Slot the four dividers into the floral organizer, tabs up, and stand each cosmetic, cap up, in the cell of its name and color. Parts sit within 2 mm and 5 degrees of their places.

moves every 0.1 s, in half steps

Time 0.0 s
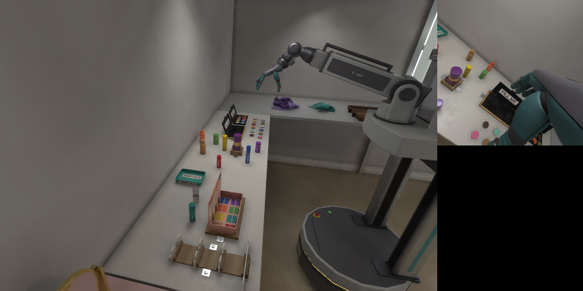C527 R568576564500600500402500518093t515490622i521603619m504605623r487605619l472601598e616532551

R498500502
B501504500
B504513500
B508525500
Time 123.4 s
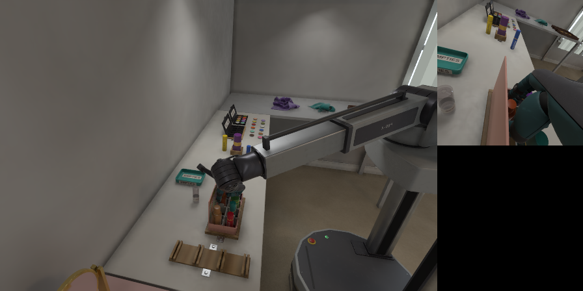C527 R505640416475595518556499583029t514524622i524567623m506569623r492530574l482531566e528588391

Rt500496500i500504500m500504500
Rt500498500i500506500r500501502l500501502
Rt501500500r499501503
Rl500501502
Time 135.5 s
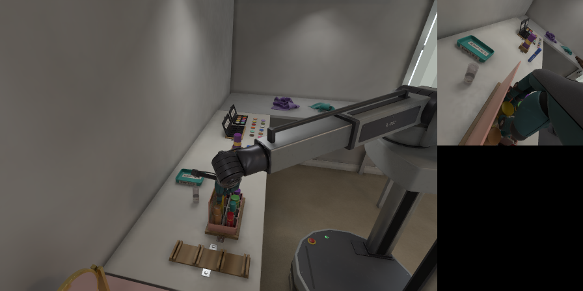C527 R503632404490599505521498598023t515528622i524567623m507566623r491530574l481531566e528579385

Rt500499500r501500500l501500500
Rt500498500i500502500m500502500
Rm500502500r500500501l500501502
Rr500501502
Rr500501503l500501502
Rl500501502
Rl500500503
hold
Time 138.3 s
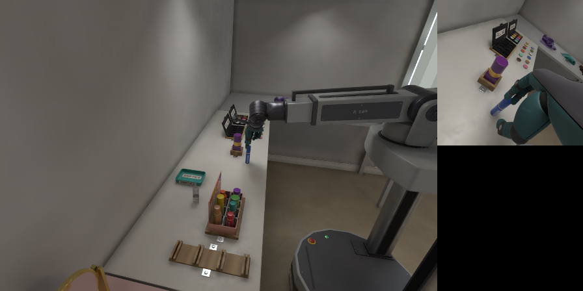C527 R536624495490599502521500598037t515522622i524574623m507573623r492531578l482532570e563572460

R522506575500500500500
R512504544
hold
hold
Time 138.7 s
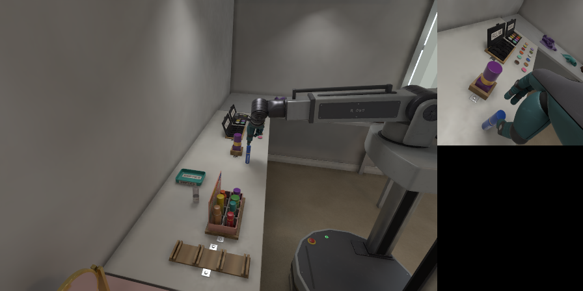C527 R539625502490599502521500598037t515522622i524574623m507573623r492531578l482532570e566572469

hold
hold
hold
R498502500
hold
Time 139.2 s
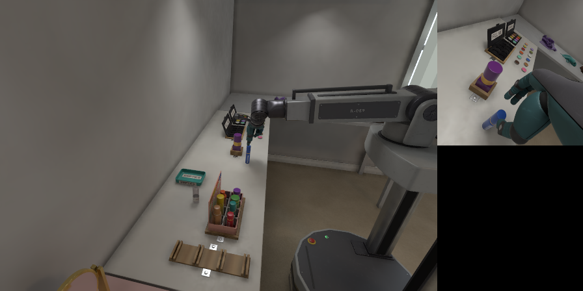C527 R538625502490599502521500598037t515522622i524574623m507573623r492531578l482532570e565572468

hold
hold
R500516500
R502532498500502500500
R502538498
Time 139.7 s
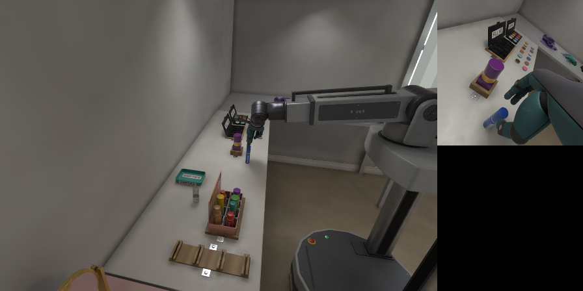C527 R539629502490599502522500598037t515522622i524574623m507573623r492531578l482532570e565575468

R500532500
R500520500
hold
hold
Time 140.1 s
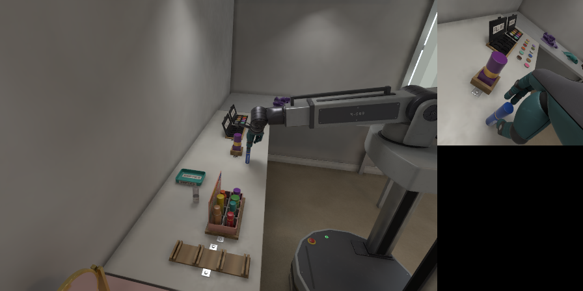C527 R539633501490599503522500598037t515522622i524574623m507573623r492531578l482532570e565579468

Rt500502500i500498500m500497500
Rt500506500i500494500m500494500
Rt500509500i500491500m500494500
Rt500510500i500494500m500494500
Rt500504500i500494500m500494500
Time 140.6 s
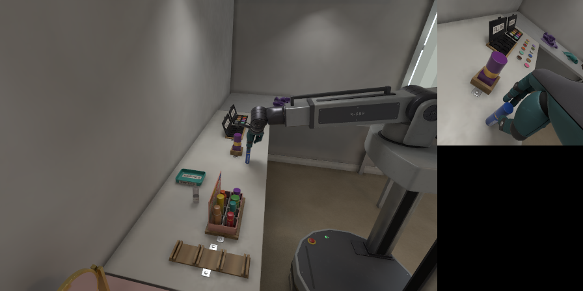C527 R539633502490599503522500598022t515530622i524566623m507567623r492531578l482532570e565579468

Rt500503500i500496500
Rt500501499m500498499r500500499
Rt500502499m500499499r500499497l501500498
Rt500503499i499498499m500498499r500499496
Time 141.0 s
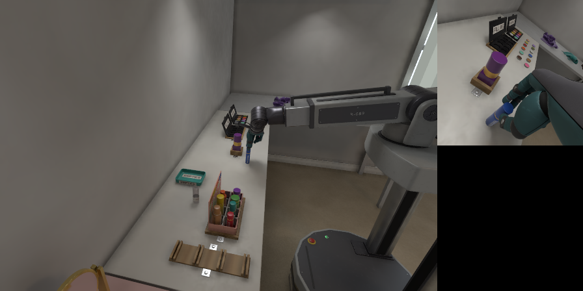C527 R539633502490599503522500598017t515531622i524563623m507563623r492531577l482532570e565579468

R500490502l501500497
R500478502i500498500r500499497
R500474502m500499500
R500476502
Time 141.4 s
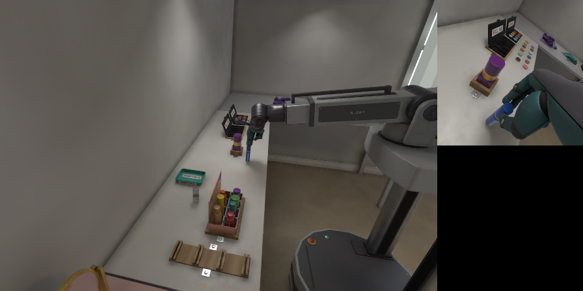C527 R539629502490599503522500598016t515532622i524563623m507563623r492530574l482532566e566576468

hold
R498496500
R498500500
hold
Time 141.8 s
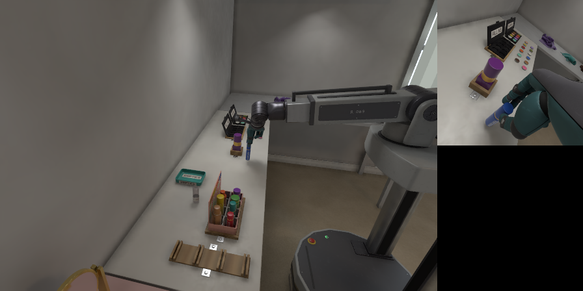C527 R539628501490599503522500598016t515532622i524562623m507563623r492530574l482532566e566574468

R497498497
R487494475
R477488448
R468488423
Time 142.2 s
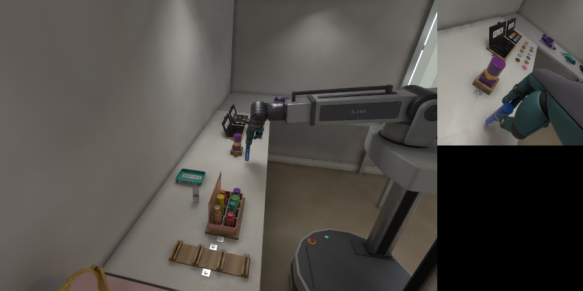C527 R537626496490599503522500598016t515532622i524562623m507563623r492530574l482532566e564573463

R461488409
R456490404
R454490403
R454488403
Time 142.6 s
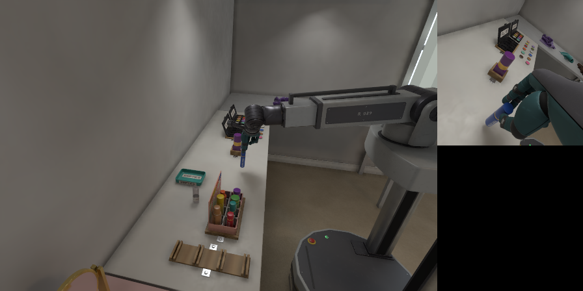C527 R529624476490599503522499598016t515532622i524562623m507563623r492530574l482532566e556572447

R454484405
R454484405
R454486407
R456486406
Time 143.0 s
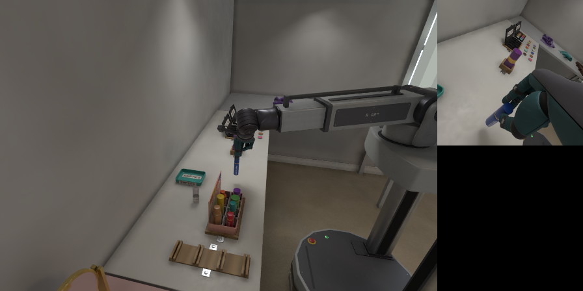C527 R519621456490599503522499598016t515532622i524562623m507563623r492530574l482532566e547569430

R456486406
R458490404500498502500
R460494407
R467498419
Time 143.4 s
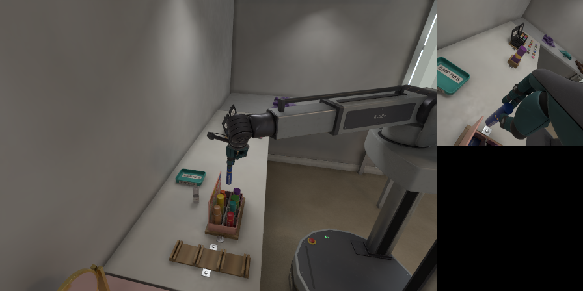C527 R511618435489599504521499598016t515532622i524562623m507563623r492530574l482532566e538567412

R476502437
R487502466
R494500488
hold
